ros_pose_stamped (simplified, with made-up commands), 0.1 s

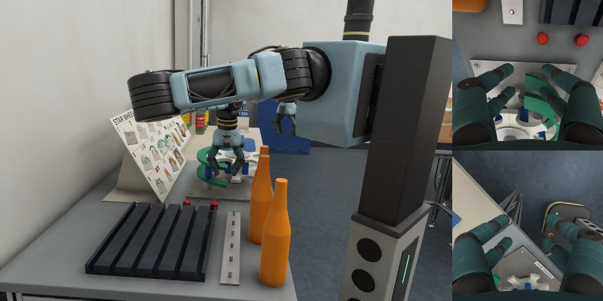R 463 -307 122, -2 -3 -100, -99 -14 2, 45, tips 19 -31 131, 19 31 131, -19 31 131, -19 -31 131. L 326 164 96, 5 -5 -100, 68 74 0, 35, tips 19 26 131, 19 -26 131, -19 -26 131, -19 26 131. Base. Camera -345 778 426, 71 -65 -29, -67 -75 4
right_pose: {position: {x: 0.4626, y: -0.3072, z: 0.1222}, orientation: {x: 0.754, y: -0.656, z: 0.002, w: 0.018}}
right_gripper: {position: 0.0455}
right_thumb: {thumb_x: 0.0186, thumb_y: -0.0309, thumb_z: 0.1306}
right_index: {index_x: 0.0186, index_y: 0.0308, index_z: 0.1305}
right_middle: {middle_x: -0.0186, middle_y: 0.0310, middle_z: 0.1306}
right_ring: {ring_x: -0.0186, ring_y: -0.0310, ring_z: 0.1311}
left_pose: {position: {x: 0.3255, y: 0.1642, z: 0.0957}, orientation: {x: 0.363, y: 0.931, z: -0.015, w: 0.032}}
left_gripper: {position: 0.0354}
left_thumb: {thumb_x: 0.0186, thumb_y: 0.0257, thumb_z: 0.1313}
left_index: {index_x: 0.0186, index_y: -0.0260, index_z: 0.1311}
left_middle: {middle_x: -0.0186, middle_y: -0.0258, middle_z: 0.1313}
left_ring: {ring_x: -0.0186, ring_y: 0.0256, ring_z: 0.1314}
base: {forward: 0.0000, left: 0.0000, turn_left: 0.000}

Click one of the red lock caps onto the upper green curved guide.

right_pose: {position: {x: 0.4624, y: -0.3072, z: 0.1223}, orientation: {x: 0.754, y: -0.656, z: 0.003, w: 0.019}}
right_gripper: {position: 0.0456}
right_thumb: {thumb_x: 0.0186, thumb_y: -0.0312, thumb_z: 0.1306}
right_middle: {middle_x: -0.0186, middle_y: 0.0312, middle_z: 0.1307}
right_ring: {ring_x: -0.0186, ring_y: -0.0315, ring_z: 0.1310}
left_pose: {position: {x: 0.3296, y: 0.1946, z: 0.0425}, orientation: {x: 0.377, y: 0.925, z: -0.017, w: 0.039}}
left_gripper: {position: 0.0360}
left_thumb: {thumb_x: 0.0186, thumb_y: 0.0259, thumb_z: 0.1313}
left_index: {index_x: 0.0186, index_y: -0.0264, index_z: 0.1312}
left_middle: {middle_x: -0.0186, middle_y: -0.0263, middle_z: 0.1314}
left_ring: {ring_x: -0.0186, ring_y: 0.0260, ring_z: 0.1315}
base: {forward: 0.0000, left: -0.0001, turn_left: 0.001}
